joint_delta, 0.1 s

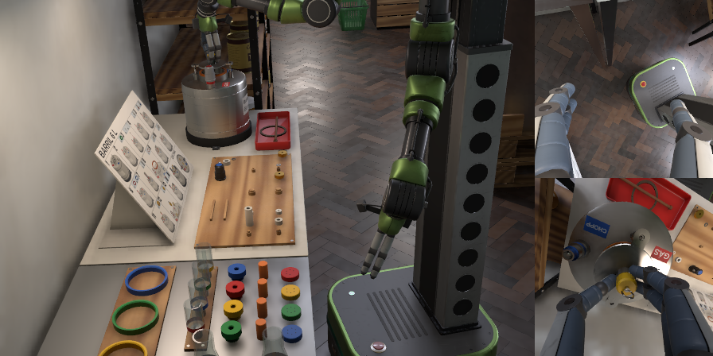R joints 27 14 91 -26 -80 -134, 518 -485 270, -2 6 -100, -28 96 7, 14, tips 0 -16 145, 12 15 146, -12 15 147. L joints 58 -5 64 15 -107 -8, 240 339 12, 21 -27 -94, -52 -84 12, 126, tips 0 75 145, 12 -74 147, -12 -74 147. Torso joints 817. Base. Camera 670 1498 868, -14 -87 -47, -98 19 -6

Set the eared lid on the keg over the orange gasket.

R500498491499510505486t500515494i500487495m500487495 B500500500
